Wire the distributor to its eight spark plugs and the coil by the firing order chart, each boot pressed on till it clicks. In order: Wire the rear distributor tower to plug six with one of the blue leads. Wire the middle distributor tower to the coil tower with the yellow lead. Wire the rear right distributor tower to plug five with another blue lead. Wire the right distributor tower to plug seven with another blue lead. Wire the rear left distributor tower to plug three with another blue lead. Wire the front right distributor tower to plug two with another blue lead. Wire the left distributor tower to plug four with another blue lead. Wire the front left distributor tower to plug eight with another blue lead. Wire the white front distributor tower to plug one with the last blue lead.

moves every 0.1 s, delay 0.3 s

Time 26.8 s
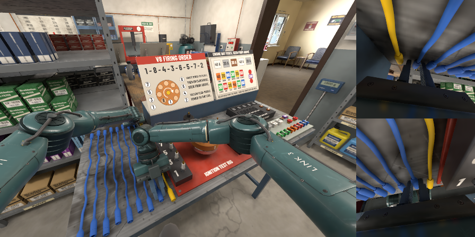C534 R483615303525586455589499547015e542553315 L430614407469571563410500456023e423548307

hold
hold
hold
hold
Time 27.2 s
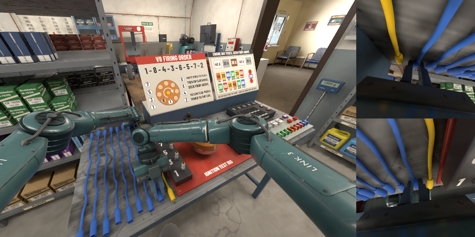C534 R483615303525586455588499547014e542553315 L430614407469571563410500456015e423548307

R498495498e501494501 L499490501
R498484498 L499478499
R502474500504499503500 L496466492497498498500
R507473500509499505500 L495461483494497497500e483469495
R510477502512498506500 L494460476491495495500e481466491
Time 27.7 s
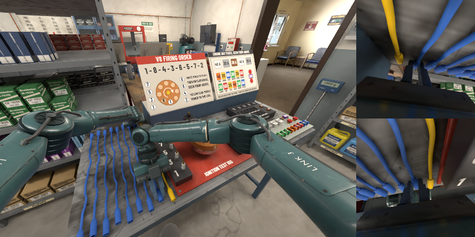C534 R483614302524586455588500547014e543551314 L430611407469571563410500456014e421544306

R512482503514497507500 L493463471489493494500
R515485503516497509500 L494466469488492493500
R517487504516498509500 L496470470488491493500
R519488506516498509500 L497472470488490492500
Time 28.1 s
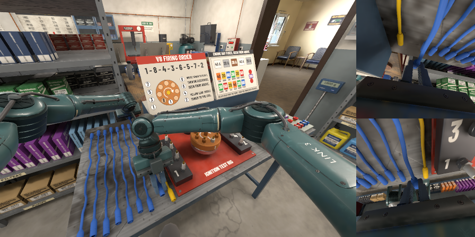C534 R485604303519592466588500548014e550544316 L428597400469577556412500452014e415534304

R520489507515497509500 L500476472488489492500
R523489508515496509500 L503479474489488492500
R527488510515497509500e542487487 L507481476490487492500
R529488511513497508500 L510485479491486491500
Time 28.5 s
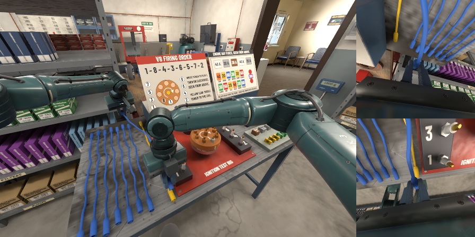C534 R493598305506599490586500552014e565536315 L426583387472588538420501441014e408525299

R529488511511496507500 L513489483492485492500e508493501
R530488512510496507500 L516494487493484493500
R532488514510497506500 L519496489495484493500
R532488514508497505500 L521498491496484492500
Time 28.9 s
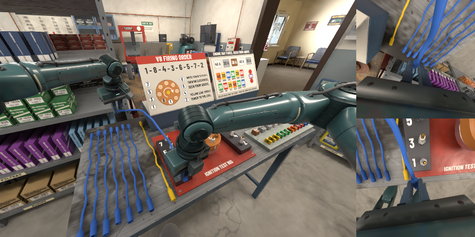C534 R506592310490599514582500557014e589531308 L430573376480596518435501424014e409520298

R531488514507496505500 L523501492496483492500
R532489516507496505500 L525503494496483493500
R532490516506496504500 L527504496497484493500
R532490516504495503500 L529504497498484493500e511501504
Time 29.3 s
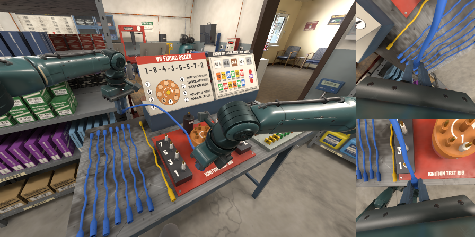C534 R518587315481595525579500561014e604532299 L437572371487599507453500412014e412520299

R531491516504495503500 L529505497499483493500
R529492516503495503500 L529505497499483492500
R528493516502494502500 L531506497499483492500
R526493516502493501500 L532504497500484492500
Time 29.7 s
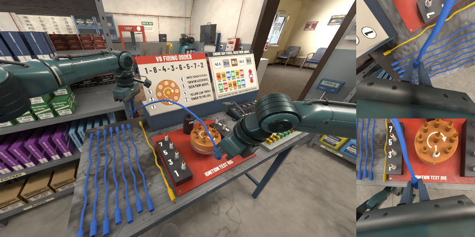C534 R532582323473591531575500566014e620536283 L449573369497600500478500403014e417521301

R525494516502492500500 L534503496500484491500e503500501
R523496517501492500500 L534502495501484490500
R520498517500492500500 L533500495502485490500
R518499518501491500500 L533499494502485490500
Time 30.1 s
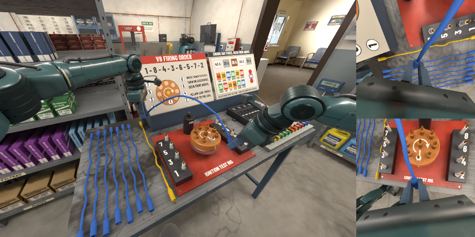C534 R545579330466589531568500573014e626539272 L463575368509600500503500400014e420523303

R516499519501490500500 L533497494502485490500
R514499521502490501500 L533496493503485490500e496494496
R512500523502490503500e497499506 L532494493504485489500e496491496
R511501524503491505500 L529493493505485489500
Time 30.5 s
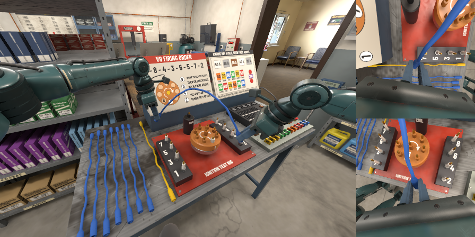C534 R555578339461588526556500583014e627540270 L480576365524597508530500405014e419523303

R509501526504491506500 L529492493506485490500
R508502528505492508500 L528491493506486490500
R509501530505492510500 L527491492507486490500
R508501532506493512500 L525491493507486491500
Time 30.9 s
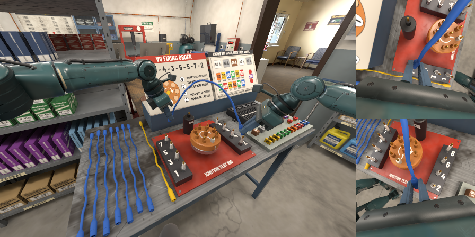C534 R560578349453585522543500590014e626540273 L494573362536591521552500414014e417519301

R506501533506494514500 L525491495507486492500e512479494
R503502534506494515500 L525494498508485492500
R500504535506494516500e481514526 L526498501508486492500
R493508533505496514500e478513528 L526506508507488494500
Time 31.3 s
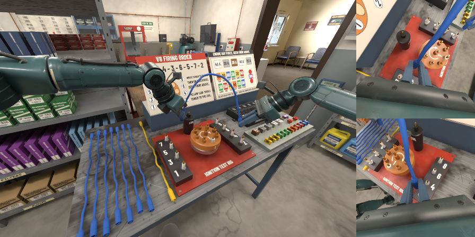C534 R563579363436574521532500595014e622544280 L506569359541582539569500427014e420512299

R487511528504497511500 L525514514505491495500
R485512518502498507500 L519517515503494497500
R487509510 L512516514
R492504504 L506509508
